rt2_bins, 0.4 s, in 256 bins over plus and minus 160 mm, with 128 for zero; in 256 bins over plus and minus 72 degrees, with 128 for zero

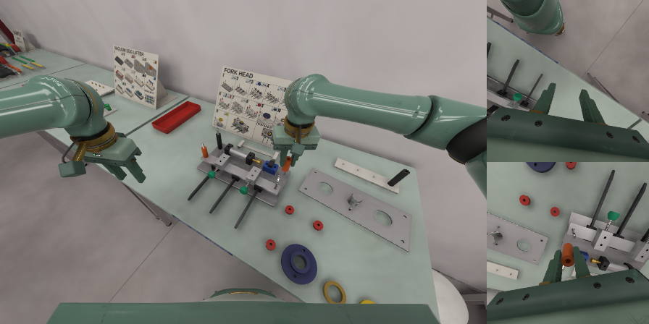R 461 -134 180, 0 -1 -100, 0 100 -1, 21. L 388 301 204, -1 1 -100, 15 99 0, 46. Base. Head 0 49. Camera 133 1 554, 66 0 -75, 0 -100 0

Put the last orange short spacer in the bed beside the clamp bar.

0 128 139 124 128 128 128 255 128 128 128 128 128 128 147 128 128 128 128 128
